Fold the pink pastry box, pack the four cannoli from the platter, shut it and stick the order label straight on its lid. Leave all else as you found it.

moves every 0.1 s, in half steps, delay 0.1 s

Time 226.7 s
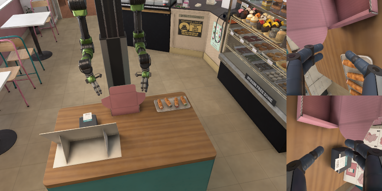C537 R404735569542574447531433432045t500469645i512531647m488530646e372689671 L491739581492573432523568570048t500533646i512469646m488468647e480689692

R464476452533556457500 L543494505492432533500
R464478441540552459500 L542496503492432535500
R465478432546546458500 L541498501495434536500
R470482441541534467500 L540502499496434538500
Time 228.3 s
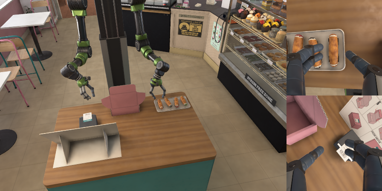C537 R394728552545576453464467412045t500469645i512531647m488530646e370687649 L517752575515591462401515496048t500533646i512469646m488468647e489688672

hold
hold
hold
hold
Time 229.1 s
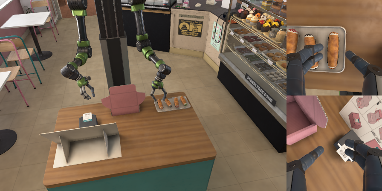C537 R394728552545576453464467412045t500469645i512531647m488530646e370687649 L519759574511594467401508489048t500533646i512469646m488468647e490687669

L501550502499496498500
L501548502
L501532502500498500500
L499516503
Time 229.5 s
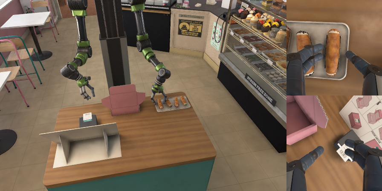C537 R394728552545576453464467412045t500469645i512531647m488530646e370687649 L519767574513594467401509487048t500533646i512469646m488468647e491687667

hold
hold
Lt500496500i500504500m500504500
Lt500495500i500505500m500505500
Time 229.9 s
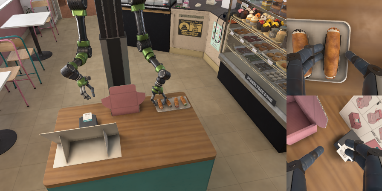C537 R394728552545576453464467412045t500469645i512531647m488530646e370687649 L519769574512594467401508486047t500533645i512469646m488468647e492687667

Lt500499500m500505500
Lt500501500i500505500m500505500
Lt500501500i500505500m500505500
Lm500505500
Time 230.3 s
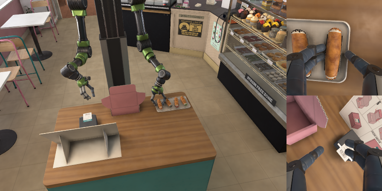C537 R394728552545576453464467412045t500469645i512531647m488530646e370687649 L519769574512594467401508486041t500532646i512474646m488474647e492687667

Li500505500m500505500
Li500505500m500505500
Lm500505500
Li500505500m500505500
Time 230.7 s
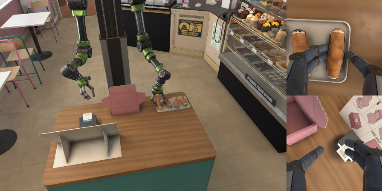C537 R394728552545576453464467412045t500469645i512531647m488530646e370687649 L519769574512594467401508486036t500532645i512479646m488479647e492687667

Li500505500m500505500
Li500505500m500506500
Li500505500m500506500
Lt500499500i500501500m500501500
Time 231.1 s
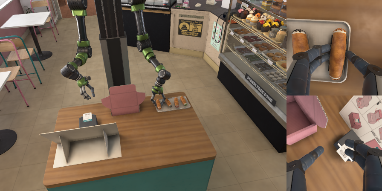C537 R394728552545576453464467412045t500469645i512531647m488530646e370687649 L519769574512594467401508486031t500533646i512484647m488484647e492687667

Lt500495499i500502499m500502498
Lt500492498i500503498m500504497
Lm500505498
Lt500493499i500504499
L501498502
L501488502
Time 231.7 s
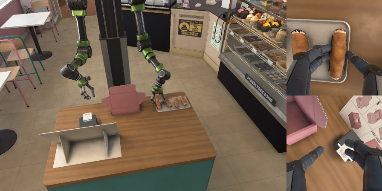C537 R394728552545576453464467412045t500469645i512531647m488530646e370687649 L518770574512594467401508486029t500532645i512485646m488485646e492687667

L501472504i500503499
L498438507t500495499i500501499m500502499
L494406513i500502499
L481388518500500496500m500503499
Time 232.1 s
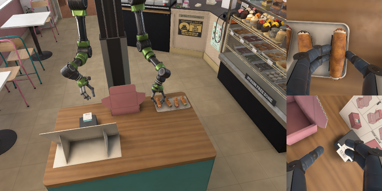C537 R394728552545576453464467412045t500469645i512531647m488530646e370687649 L519763574513594467401508486029t500531645i512485646m488485646e491687669

L466386524501500491500m500504499
L442398527502498484500t500495499i500504499m500505499
L420416525505498479500t500494499
L399438516504498477500
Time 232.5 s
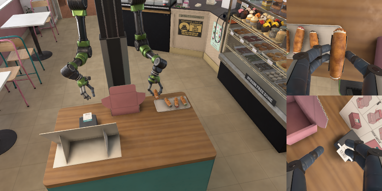C537 R394728552545576453464467412045t500469645i512531647m488530646e370687649 L512745578519593468402515486029t500531645i512485646m488485647e486689677

L386458506504500477500i500505498m500505498
L379476498502500478500
L376486491503500480500
L376496486503500481500
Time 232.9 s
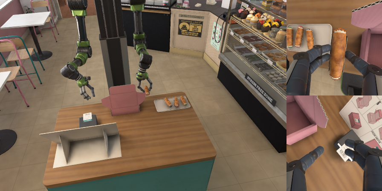C537 R394728552545576453464467412045t500469645i512531647m488530646e370687649 L493738579532590471405529486029t500531645i512485646m488485646e482689683

L378502479502500482500
L378508475502500482500
L379516472502500482500
L388532471503500481500
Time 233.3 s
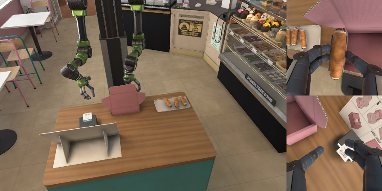C537 R394728552545576453464467412045t500469645i512531647m488530646e370687649 L472738575543586472410540486029t500531645i512485646m488485646e480689679

L402544474503500481500
L435536483501500487500
L467518494
hold
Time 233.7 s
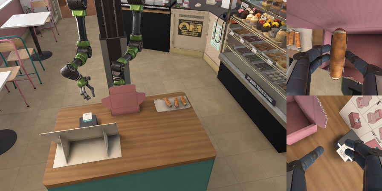C537 R393728552545576453464467412045t500469645i512531647m488530646e370687649 L457745570552581474415550486029t500531645i512485646m488485646e474688669

hold
hold
hold
hold
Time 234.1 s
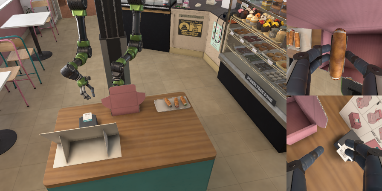C537 R394728552545576453464467412045t500469645i512531647m488530646e370687649 L456745571552581474414550486029t500531645i512485646m488485646e474687668

L508522503
L517544504
L522564506
L522566506500500500500
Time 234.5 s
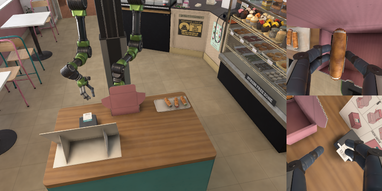C537 R393728552545576453464467412045t500469645i512531647m488530646e370687649 L458750571552582474414550486029t500531645i512485646m488485646e474687669

L522566506
L522566506
L521566505
L519562505
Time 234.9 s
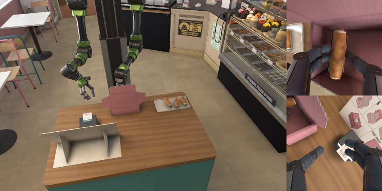C537 R394728552545576453464467412045t500469645i512531647m488530646e370687649 L461760571552581474414550486029t500531645i512485646m488485646e475687668

L515542505
L508522503
hold
hold
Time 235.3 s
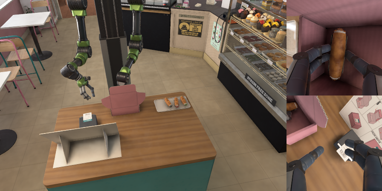C537 R393728552545576453464467412045t500469645i512531647m488530646e370687649 L463768571551582473414550486028t500530645i512485646m488484646e475687667

hold
L501500502500500500500
hold
hold
hold
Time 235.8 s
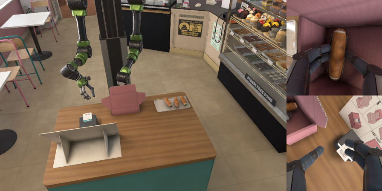C537 R394728552545576453464467412045t500469645i512531647m488530646e370687649 L463768571551582473414549486028t500529645i512484646m488484647e475687667

L501498502500500500500
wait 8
Lt500497500i500503499m500504499
Lt500499500i500501500m500501500
Lt500501500i500499500m500499500
Lt500503500i500497500m500497500
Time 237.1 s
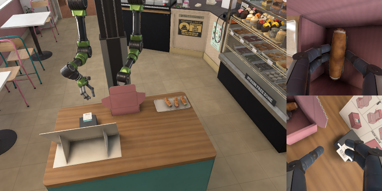C537 R394728552545576453464467412045t500469645i512531647m488530646e370687649 L463768571551582473414549486029t500530645i512484646m488484647e475687667

hold
hold
Lt500503500
Lt500504500
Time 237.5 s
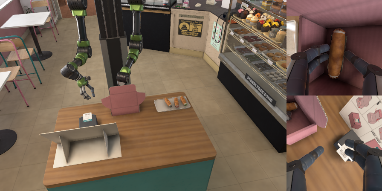C537 R394728552545576453464467412045t500469645i512531647m488530646e370687649 L463768571551582473414549486033t500531645i512481646m488481647e475687667

L498488501
L492466501501500497500
L486442501
L478426500t500498501i500496500m500496500
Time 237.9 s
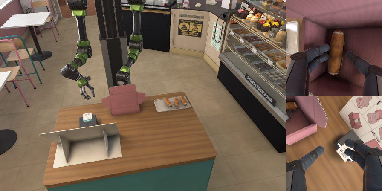C537 R394728552545576453464467412045t500469645i512531647m488530646e370687649 L463765571551582474414550487036t500534645i512481646m488481647e475687668

L477420501t500495501i500493500m500493500
L476418499t500494500
L498420507500498504500t500495500
L543422522497494514500i500498500
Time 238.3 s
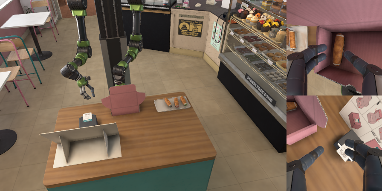C537 R393728552545576453464467412045t500469645i512531647m488530646e370687649 L459753571552581474414550487038t500530645i512476646m488475647e475688669

L589432536494490524500
L621448540494490524500
R501498504500500500500 L638462538494492522500
R501498504 L644474533495492519500
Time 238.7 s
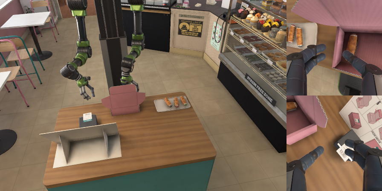C537 R393728552545576453464467412045t500469645i512531647m488530646e370687649 L470741575543586474410540482036t500527645i512474646m488474647e479689678

L647482528496492517500
L647490524496492517500
L648498517496492517500
L649508512495492519500
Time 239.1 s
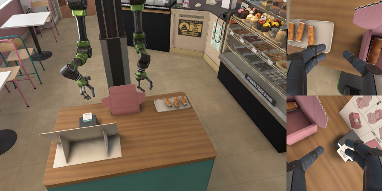C537 R394728552545576453464468412045t500469645i512531647m488530646e370687649 L495738580534590473407528477036t500527645i512474646m488474647e481689685

L645522503495492519500
L640538496494490522500
L624562488495490519500
L603590483495492515500
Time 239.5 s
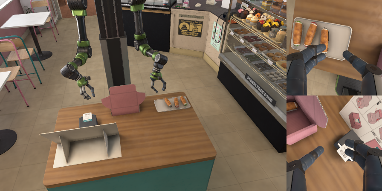C537 R394728552545576453464468412045t500469645i512531647m488530646e370687649 L520741581524593471405516472036t500527645i512474646m488474647e485689679

L571590485
L539562491
L514526499
hold
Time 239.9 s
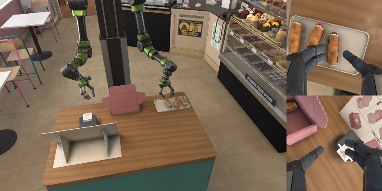C537 R394728552545576453464468412045t500469645i512531647m488530646e370687649 L535756578518594470405508469036t500527645i512474646m488474647e492687671

hold
hold
hold
L501516502t500504500i500496500m500497500
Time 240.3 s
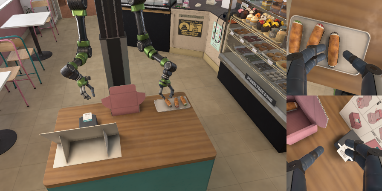C537 R394728552545576453464468412045t500469645i512531647m488530646e370687649 L535756578519594470406509468036t500527645i512474646m488474647e492687671

L501534502t500506500i500494500m500494500
L501548504
L501550504
L500550504
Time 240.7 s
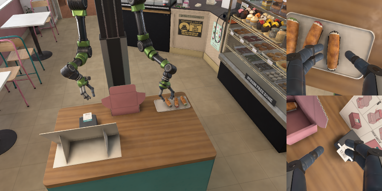C537 R394728552545576453464468412045t500469645i512531647m488530646e370687649 L535762578519594470405509469047t500533645i512469646m488469647e493687670

L499548503
L499534503
hold
hold
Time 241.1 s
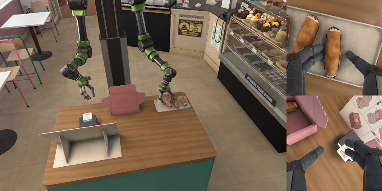C537 R394728552545576453464468412045t500469645i512531647m488530646e370687649 L535769578519594470405509469048t500533645i512468646m488468647e495687668

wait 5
L499498503
hold
hold
hold
L498498501t500496500i500504500m500505499
Lt500495500i500505500
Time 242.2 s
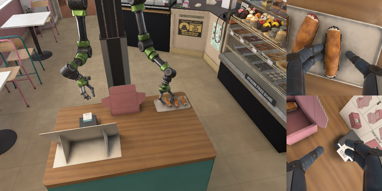C537 R394728552545576453464468412045t500469645i512531647m488530646e370687649 L535770579519594470405509469048t500533645i512468646m488468647e495687668

Lm500505500
Lt500495500i500505500m500504500
Lt500495500i500505500m500504500
Lt500495500i500505500m500505500
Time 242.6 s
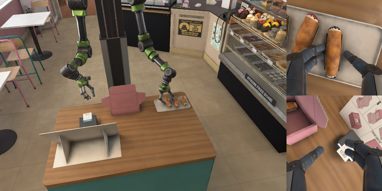C537 R394728552545576453464468412045t500469645i512531647m488530646e370687649 L535770578519594470405509469038t500528645i512473646m488473646e494687668

Lt500495500i500505500m500505500
Lt500500501i500500501m500505500
Lt500498499i500502499m500501499
Lt500494498i500504499m500503499
Lt500493497i500505498
Lt500493498i500505499m500505499
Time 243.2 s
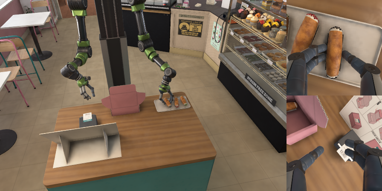C537 R394728552545576453464468412045t500469645i512531647m488530646e370687649 L535770578519594470405509469030t500524645i512476647m488476646e494687668

L501496502
L501486502i500506499
L499470503
L492434507
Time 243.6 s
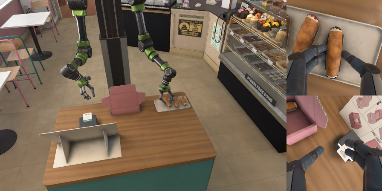C537 R394728552545576453464468412045t500469645i512531647m488530646e370687649 L535769578519594470405509469029t500523645i512477647m488476647e494687668

L483400511
L462382517501500497500
L440384517502502493500
L412404516505506490500
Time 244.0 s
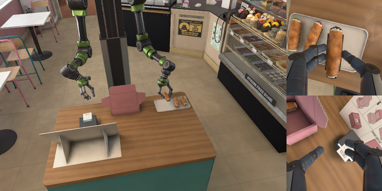C537 R394728552545576453464468412045t500469645i512531647m488530646e370687649 L531753580519593470406510469029t500523645i512477647m488477647e490688673

L392424510504508488500
L377448505504508488500
L371464499503508486500
L367476494504508488500
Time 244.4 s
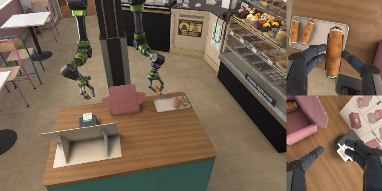C537 R394728552545576453464468412045t500469645i512531647m488530646e370687649 L513740582525592472405518473029t500523645i512477647m488477647e484689682

L364484489502506488500
L365490484503506490500
L365496480503506490500
L366500477503508490500
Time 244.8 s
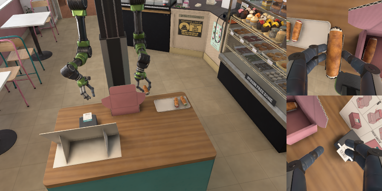C537 R394728552545576453464468412045t500469645i512531647m488530646e370687649 L489737579532591472406526477029t500523645i512477647m488477647e481689685

L367504473501508491500
L367508473501508491500
L368514470502506488500
L377530471504508488500
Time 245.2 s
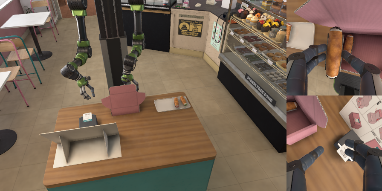C537 R394728552545576453464468412045t500469645i512531647m488530646e370687649 L466739574536589472407532481029t500523645i512477647m488477647e480689679

L390542472504508488500
L426536482501506491500
L462518491500504496500
hold
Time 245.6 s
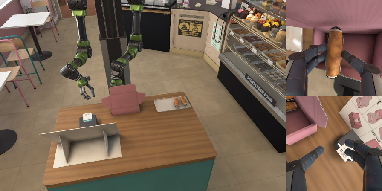C537 R393728552545576453464468412045t500469645i512531647m488530646e370687649 L449745570542586472409539485029t500523645i512477647m488477647e474687669

L501498502
hold
hold
hold
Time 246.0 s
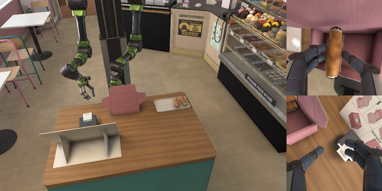C537 R394728552545576453464468412045t500469645i512531647m488530646e370687649 L449745570542587472409539486029t500523645i512477647m488477647e474687668

L503500501
hold
hold
hold
L508520503
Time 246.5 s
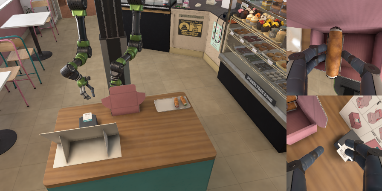C537 R393728552545576453464468412045t500469645i512531647m488530646e370687649 L449745569542587472409539486029t500523645i512477647m488477647e474687668

L512544504
L517562504
L517566504
L517566504
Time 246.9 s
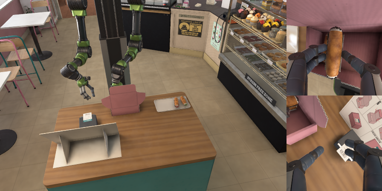C537 R393728552545576453464468412045t500469645i512531647m488530646e370687649 L451753570542587472409539486029t500523645i512477647m488477647e474687668

L517566504
L517566504
L515562505
L510544505
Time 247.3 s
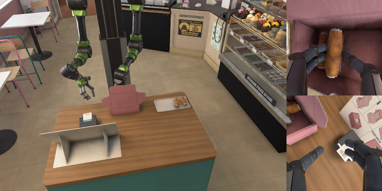C537 R393728552545576453464468412045t500469645i512531647m488530646e370687649 L454765570542587472409539486029t500523645i512477647m488477647e474687667

hold
hold
hold
Lt500496499i500504498m500504499
Lt500499500i500502500m500501500
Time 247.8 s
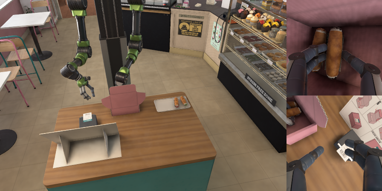C537 R393728552545576453464468412045t500469645i512531647m488530646e370687649 L455769570542587472409539486029t500523645i512477647m488477646e474687666

Lt500501500i500499500m500499500
Lt500502500i500498500m500498500
Lt500502500i500497500m500497500
hold
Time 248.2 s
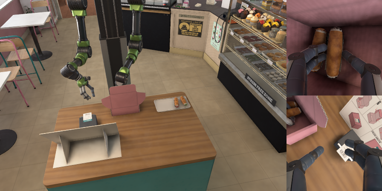C537 R393728552545576453464468412045t500469645i512531647m488530646e370687649 L455769570542587472409539486032t500525645i512476647m488476647e474687666

L501494502
L496472501
L489446500m500499500
L483426500
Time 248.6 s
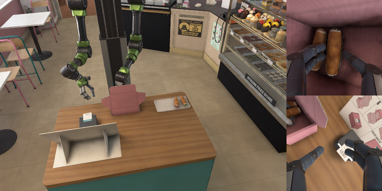C537 R394728552545576453464468412045t500469645i512531647m488530646e370687649 L454768570542587472409539486035t500526645i512474647m488474647e474687667

L482418498t500501500
L482416498
L489418500t500501500
L526422516498502507500
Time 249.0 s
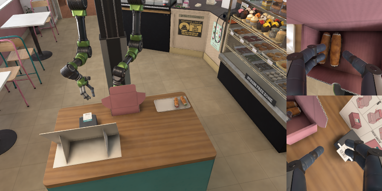C537 R393728552545576453464468412045t500469645i512531647m488530646e370687649 L451754570541587472409539486036t500527645i512474647m488473647e474687668

L570430530499506513500
L612446540500508517500
L631458539500506515500
L641472535499506513500
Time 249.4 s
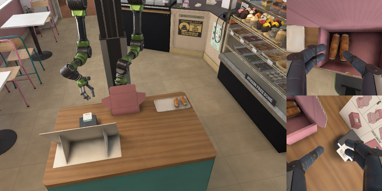C537 R393728552545576454464468412045t500469645i512531647m488530646e370687649 L457743572537588471407534488037t500527645i512474647m488473647e478689676

L641480530497504510500
L641486526499504509500
L642488522499504509500
L645494518499504509500
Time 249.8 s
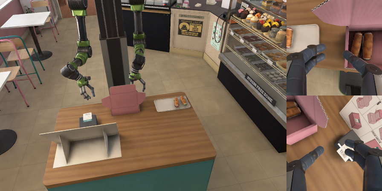C537 R394728552545576453464468412045t500469645i512531647m488530646e370687649 L481738578528591469404526491037t500527645i512474647m488473647e481689684

L646498516499504509500
L646502511499504509500
L646508509501506508500
L643514504499506509500
